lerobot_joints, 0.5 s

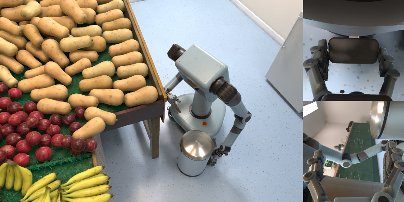R joints -18 6 112 106 -83 153, 227 -43 433, 14 98 13, 7 12 -99, 104. L joints -10 16 66 77 -21 -91, 177 334 39, 34 -21 -92, -53 -85 0, 89. Torso joints 24. Camera 1025 680 1864, -36 -50 -79, -80 60 -1
{"right_j1.pos": -18.2, "right_j2.pos": 6.1, "right_j3.pos": 111.8, "right_j4.pos": 105.9, "right_j5.pos": -83.4, "right_j6.pos": 152.7, "right_grip.pos": 100, "left_j1.pos": -9.8, "left_j2.pos": 16.4, "left_j3.pos": 66.0, "left_j4.pos": 76.7, "left_j5.pos": -21.3, "left_j6.pos": -90.8, "left_grip.pos": 85, "t1.pos": 23.8}

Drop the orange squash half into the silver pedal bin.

{"right_j1.pos": -18.1, "right_j2.pos": 6.0, "right_j3.pos": 111.7, "right_j4.pos": 105.8, "right_j5.pos": -83.5, "right_j6.pos": 152.7, "right_grip.pos": 99, "left_j1.pos": -6.8, "left_j2.pos": 7.1, "left_j3.pos": 70.5, "left_j4.pos": 44.0, "left_j5.pos": -17.6, "left_j6.pos": -54.4, "left_grip.pos": 76, "t1.pos": 23.9}
